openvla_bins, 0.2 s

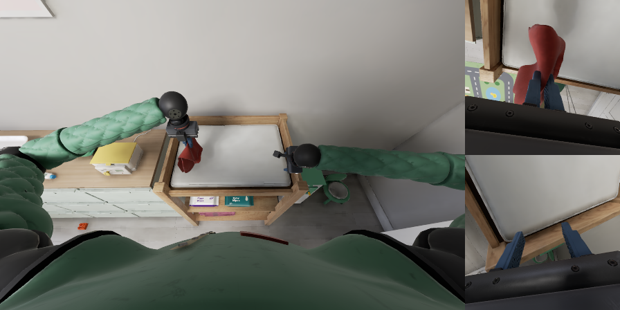R 258 34 748, -1 15 99, -1 -99 15, 61. L -191 -46 678, 0 55 84, 100 -1 0, 8. Base. Head 0 56. Camera 1659, 0 -55 -83

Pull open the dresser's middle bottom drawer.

128 128 128 128 128 128 140 128 128 128 128 128 128 16 128 128 128 128 128
